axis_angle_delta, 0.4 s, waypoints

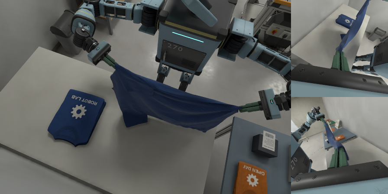R 416 -271 480, 24 94 -25, 96 -26 -5, 3. L 413 326 490, 24 -71 -66, -95 -33 0, 2. Base. Camera 819 13 1159, -41 -12 -91, -37 93 4

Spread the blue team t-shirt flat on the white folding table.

right position: 2.2 0.2 7.4; rotation: 0.30 -0.62 -0.73 3.7; gripper: 0.6
left position: 2.2 0.4 7.8; rotation: -0.60 -0.29 0.75 5.5; gripper: 0.0
base: 0.0 0.0 0.0
